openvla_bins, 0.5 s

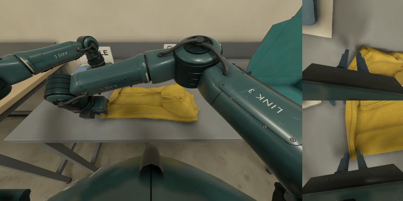R -208 49 440, -1 36 93, 100 -1 2, 24. L -220 -73 560, 16 72 68, 99 -11 -11, 24. Base. Head 0 45. Camera 379, 0 -71 -71

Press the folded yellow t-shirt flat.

147 97 97 128 122 134 65 136 97 97 128 109 147 64 128 128 128 128 128
